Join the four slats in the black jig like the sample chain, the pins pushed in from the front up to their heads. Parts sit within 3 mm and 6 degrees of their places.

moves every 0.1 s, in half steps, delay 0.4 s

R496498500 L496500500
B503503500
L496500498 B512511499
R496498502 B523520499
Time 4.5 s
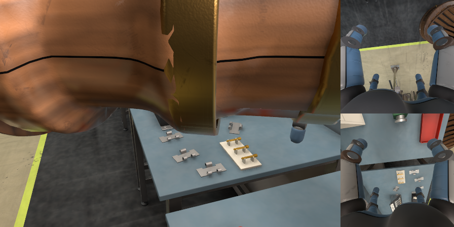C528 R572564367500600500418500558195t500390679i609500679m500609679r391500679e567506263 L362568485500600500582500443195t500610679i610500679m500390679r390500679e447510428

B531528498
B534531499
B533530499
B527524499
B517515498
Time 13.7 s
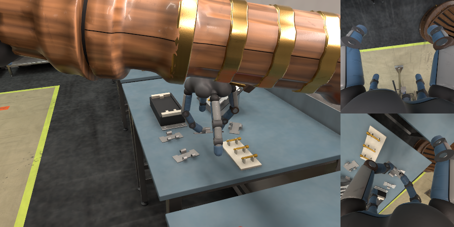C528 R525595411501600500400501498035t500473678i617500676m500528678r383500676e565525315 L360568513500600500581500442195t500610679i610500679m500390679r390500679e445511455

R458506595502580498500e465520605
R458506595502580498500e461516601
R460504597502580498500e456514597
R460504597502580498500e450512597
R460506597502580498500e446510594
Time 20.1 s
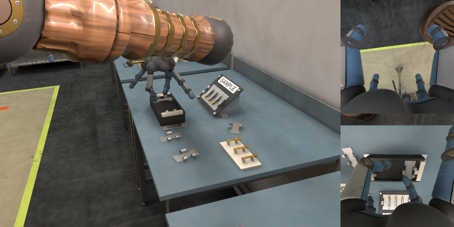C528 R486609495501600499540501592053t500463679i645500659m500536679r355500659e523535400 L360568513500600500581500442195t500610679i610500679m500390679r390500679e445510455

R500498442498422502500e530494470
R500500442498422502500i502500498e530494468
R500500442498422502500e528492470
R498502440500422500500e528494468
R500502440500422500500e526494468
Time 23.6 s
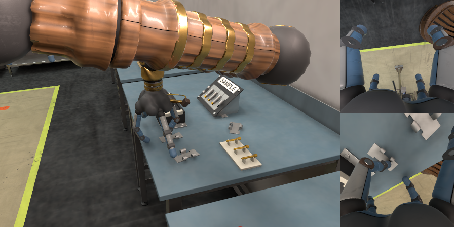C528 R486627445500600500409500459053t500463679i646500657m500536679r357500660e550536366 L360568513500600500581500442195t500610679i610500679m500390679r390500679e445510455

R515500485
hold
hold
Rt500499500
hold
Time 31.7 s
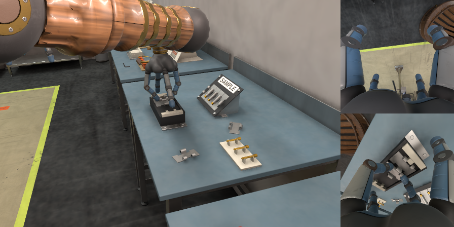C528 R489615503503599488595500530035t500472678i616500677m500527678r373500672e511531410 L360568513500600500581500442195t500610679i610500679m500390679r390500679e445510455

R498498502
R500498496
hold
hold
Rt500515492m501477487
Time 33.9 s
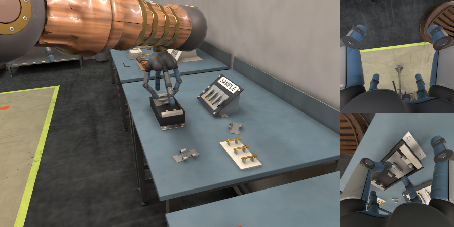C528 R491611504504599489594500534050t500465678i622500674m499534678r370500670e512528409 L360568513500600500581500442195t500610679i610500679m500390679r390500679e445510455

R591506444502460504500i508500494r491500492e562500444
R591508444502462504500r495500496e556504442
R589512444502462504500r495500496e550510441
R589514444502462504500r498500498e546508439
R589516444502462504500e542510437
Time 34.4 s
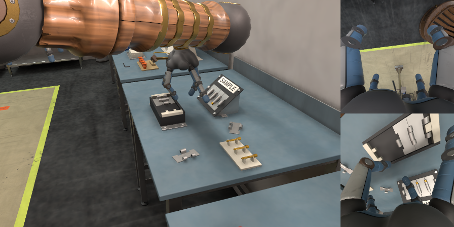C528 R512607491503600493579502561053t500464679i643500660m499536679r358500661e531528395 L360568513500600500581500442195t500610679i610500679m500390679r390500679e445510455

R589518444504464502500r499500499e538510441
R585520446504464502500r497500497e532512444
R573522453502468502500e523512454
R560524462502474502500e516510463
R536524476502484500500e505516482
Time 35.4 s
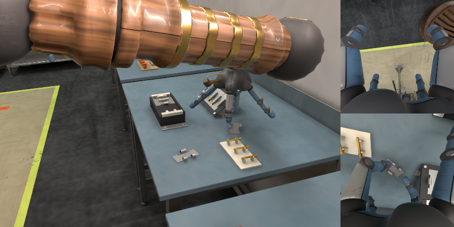C528 R553619466500600500530500595053t500464679i646500658m499536679r356500660e553533362 L360568513500600500581500442195t500610679i610500679m500390679r390500679e445510455

R498500498
R498510498
R498522500
R498526500
R498524498t500503500m501497500r498500498
R496522498t500505500m501495500
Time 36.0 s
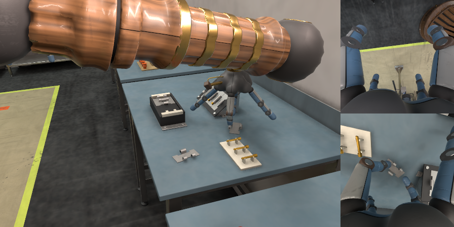C528 R553620466500600500529500596053t500464679i646500658m499536679r356500660e553533362 L360568513500600500581500442195t500610679i610500679m500390679r390500679e445510455

R498516498t500505500m500494500
R498506500t500505500m500494500
R498502498t500505500m500495500
Rt500505500m500494500
Rt500504498m500493497
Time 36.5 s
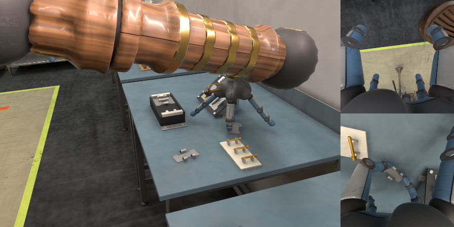C528 R553627466500600500529500596046t500467679i646500658m500533679r357500660e551537363 L360568513500600500581500442195t500610679i610500679m500390679r390500679e445510455

Rt500512493i497500503m500481490r501500500
Rt500519489i493500506m500471483r504500503
Rt500521488i491500508m500469481r507500505
Ri492500506m500470482r505500504
R498498498i492500506r503500502
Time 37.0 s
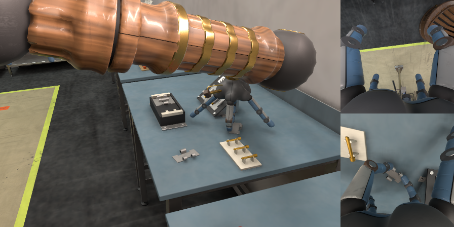C528 R553627466501600500529500596038t500471679i646500658m500529679r357500661e551537363 L360568513500600500581500442195t500610679i610500679m500390679r390500679e445510455

R498486498i494500505r501500501
R496470498e502482506
R478456505502510502500i499500500r503500502
R455450513504520502500i498500501r502500501
R429452521504532502500i495500503
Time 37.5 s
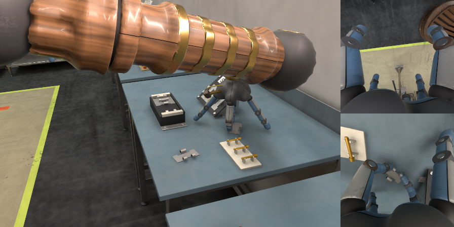C528 R553627466500600500529500596035t500473678i631500670m500528678r369500670e551537363 L360568513500600500581500442195t500610679i610500679m500390679r390500679e445510455

R412456528504542502500i494500503r502500501e486494531
R400462533504546504500i495500503r504500502e480496537
R400466533504546506500i496500502r505500503e477502542
R398470533504546506500i496500502r504500502e475506540
R398472533506548506500i497500501r504500502e473510542
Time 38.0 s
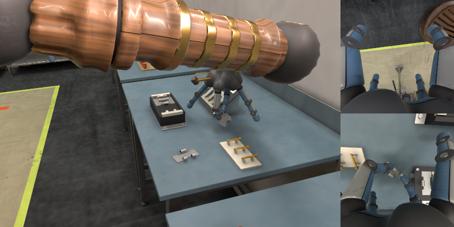C528 R542616470500600503547498588035t500473678i626500672m500528678r372500671e552534364 L360568513500600500581500442195t500610679i610500679m500390679r390500679e445510455

R398474533506548506500i497500501e469510544
R400478533505546508500i497500501r503500501e465512546
R408486528505542508500i496500501r503500501e465514542
R423496523504536506500i497500501r503500501e468516534
R451506515502522504500r504500502e475514524
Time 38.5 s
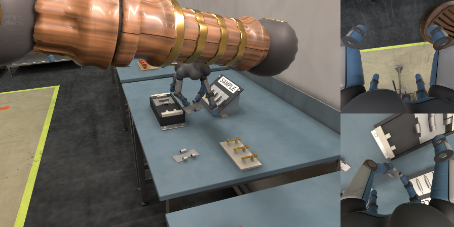C528 R514608480498600508581497558035t500473678i620500676m500528678r378500675e547534373 L360568513500600500581500442195t500610679i610500679m500390679r390500679e445511455

R474514506502510504500
R490510499502504502500
hold
R500498498
hold
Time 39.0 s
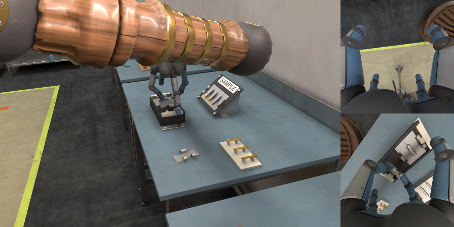C528 R494607487496599512596500530035t500473678i615500677m500528678r384500677e539537383 L360568513500600500581500442195t500610679i610500679m500390679r390500679e445510455

R500498496
R503496490
R505496486
R503504488
R501512492
R500516496
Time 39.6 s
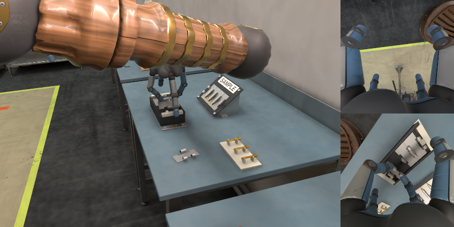C528 R494608487496599513596500529035t500473678i615500677m500528678r384500677e539538382 L360568513500600500581500442195t500610679i610500679m500390679r390500679e445510455

R498516498
R496514502
R496510506
R496510506
R496512504
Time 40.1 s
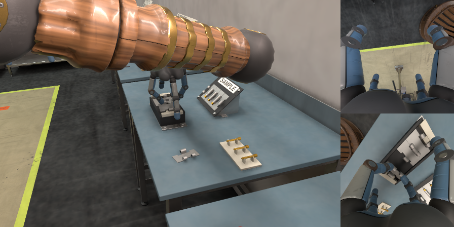C528 R495611485496599513596500529035t500473678i615500677m500528678r384500677e539540381 L360568513500600500581500442195t500610679i610500679m500390679r390500679e445510455

R498512504
R498510502e493500511
R500506496
R501502492
R501500492
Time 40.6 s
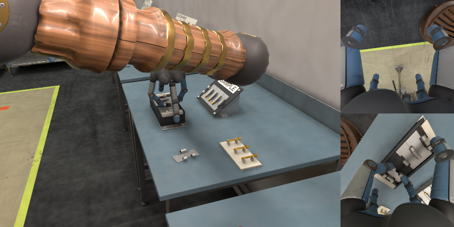C528 R494615487496599512596500529035t500473678i615500677m500528678r384500677e537542382 L360568513500600500581500442195t500610679i610500679m500390679r390500679e445510455

hold
hold
hold
Rt500510495m500484492
Rt500501500m500499500
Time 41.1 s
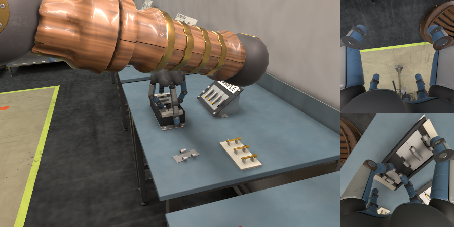C528 R494616487496599513596500529035t500473678i615500677m500528678r384500677e538542382 L360568513500600500581500442195t500610679i610500679m500390679r390500679e445510455

Rt500499500m500501500
Rt500499500m500501500
Rt500498500m500502500
Rt500497500m500502500
Rm500503500
Rt500497500
Rm500503500
hold
R500492494t500498500
R501476488
R508468467498498500500t500497501i514500493m500504501r486500493
R518472435496494498500t500497501i521500489r483500491e533490460
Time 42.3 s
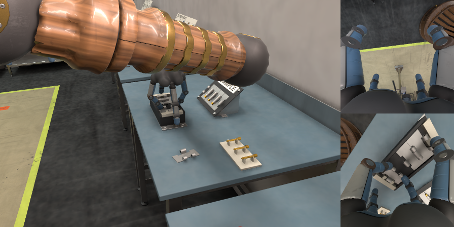C528 R494616487496599512596500529044t500468678i615500677m500532678r384500677e538542382 L360568513500600500581500442195t500610679i610500679m500390679r390500679e445510455

R526482408496492498500i520500488r483500490e544494439
R529492394494490498500i514500490r487500491e545500429
R529500390494490498500i505500496r489500491e541504425
R527504392494490496500i506500495r490500492e537504423
R527506394492490499500i506500495r493500494e533504422
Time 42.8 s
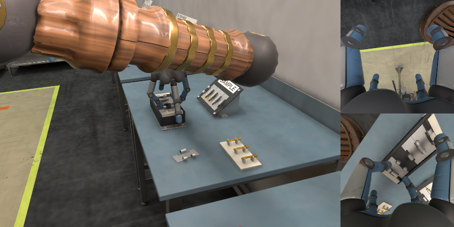C528 R497611477497599511595499532052t500464679i632500669m500536679r371500671e545540372 L360568513500600500581500442195t500610679i610500679m500390679r390500679e445510455

R527510392490490499500r495500496e529504422
R529512392492490499500i505500496e525502420
R529514394492492499500i505500496r498500498e523500418
R526516400492492499500i505500496e517500423
R522520412492492499500i504500496e512502433
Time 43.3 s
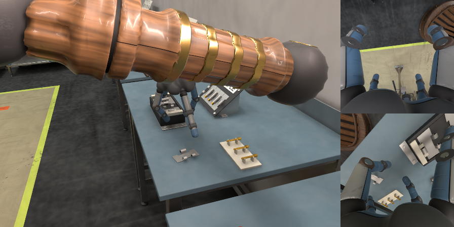C528 R505611448498600507591499541053t500464679i639500664m500536679r355500659e556541349 L360568513500600500581500442195t500610679i610500679m500390679r390500679e445510455

R516524435494494498500r498500498e507504449
R509524461r497500497
R503518484
R500508494
hold
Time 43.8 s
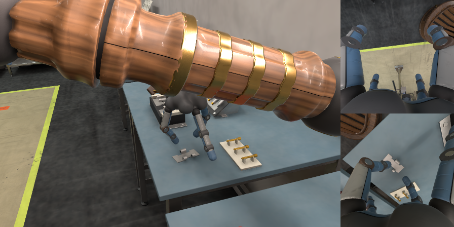C528 R511616421500600501588500548053t500464679i645500659m500536679r356500660e560542327 L360568513500600500581500442195t500610679i610500679m500390679r390500679e445511455

hold
hold
R498510500
R498524500
R498528498498498500500
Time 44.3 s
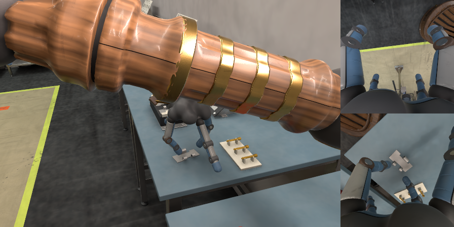C528 R512619418500600500587500549053t500464679i646500657m500536679r356500660e560543325 L360568513500600500581500442195t500610679i610500679m500390679r390500679e445510455

R498526498t500503500m500498500r498500498
R498522500t500505500m500495500
R498516498
R498508498t500505500m500495500r497500497
Rt500505500m500495500
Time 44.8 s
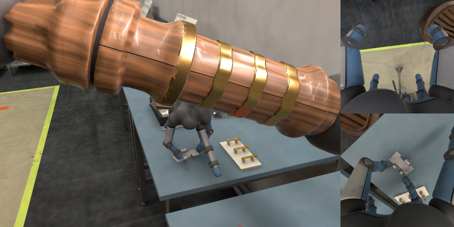C528 R512625418500600499587501549052t500464679i646500657m500536679r357500660e559546325 L360568513500600500581500442195t500610679i610500679m500390679r390500679e445510455

Rt500505500
Rt500499500m499495500
Rt500507496i497500503m499489495r498500498
Rt500516491i493500506m500478488r501500501
Rt500523487i492500506m500471482r505500504
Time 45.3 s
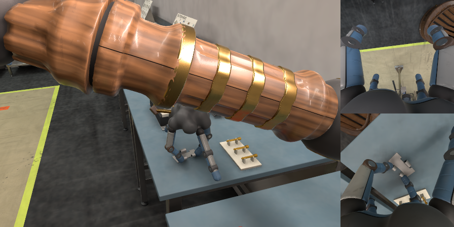C528 R512627418500600499587501549039t500471679i646500657m501530679r358500661e559547325 L360568513500600500581500442195t500610679i610500679m500390679r390500679e445510455

Rt500522488i492500506r507500505
R498498498i492500506r508500506
R498486498i492500505r508500506e504488506
R496470502500498498500i492500505r508500505
R493454514500484498500i492500505r504500503
R488446529500466500500i492500505
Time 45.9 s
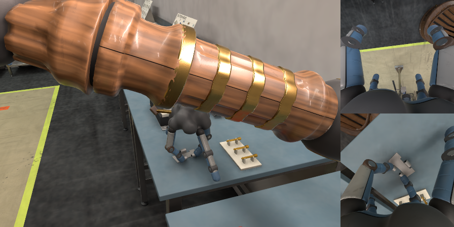C528 R513627418500600499587501549035t500472678i637500664m500527678r365500666e559547325 L360568513500600500581500442195t500610679i610500679m500390679r390500679e445511455

R483448551500446500500i492500505r502500501
R480456567500428500500i491500504r500500499e499448582
R477466576500420500500i492500504e494452587
R477472576500418500500e487460583
R475478574500418502500e481468581
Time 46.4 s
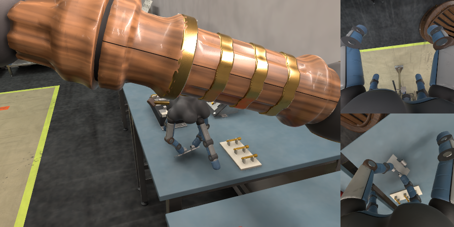C528 R511618422500600499577500564035t500472678i625500672m500527678r371500671e560538334 L360568513500600500581500442195t500610679i610500679m500390679r390500679e445511455

R477480572502420500500e479470576
R477482572502420500500e475474574
R477484574502418500500e471480572
R477486574502418500500e468486568
R477488572502420500500e466484566
